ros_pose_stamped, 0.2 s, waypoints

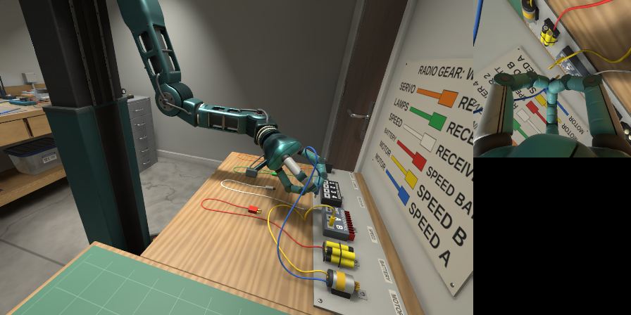R 584 -216 95, 71 -47 -52, 25 87 -44, 3, tips 0 -13 136, 3 2 131, -11 7 136. Base. Camera 457 -636 353, -12 90 -42, 99 15 5
pose: {position: {x: 0.5844, y: -0.2161, z: 0.0949}, orientation: {x: 0.018, y: 0.873, z: -0.259, w: 0.413}}
gripper: {position: 0.0031}
thumb: {thumb_x: 0.0000, thumb_y: -0.0131, thumb_z: 0.1363}
index: {index_x: 0.0028, index_y: 0.0016, index_z: 0.1308}
middle: {middle_x: -0.0114, middle_y: 0.0066, middle_z: 0.1363}
base: {forward: 0.0000, left: 0.0000, turn_left: 0.000}

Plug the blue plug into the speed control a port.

pose: {position: {x: 0.6150, y: -0.2135, z: 0.0619}, orientation: {x: -0.035, y: 0.870, z: -0.265, w: 0.414}}
gripper: {position: 0.0000}
thumb: {thumb_x: 0.0000, thumb_y: -0.0042, thumb_z: 0.1302}
index: {index_x: 0.0002, index_y: 0.0004, index_z: 0.1285}
middle: {middle_x: 0.0005, middle_y: -0.0004, middle_z: 0.1273}
base: {forward: 0.0000, left: 0.0000, turn_left: -0.001}
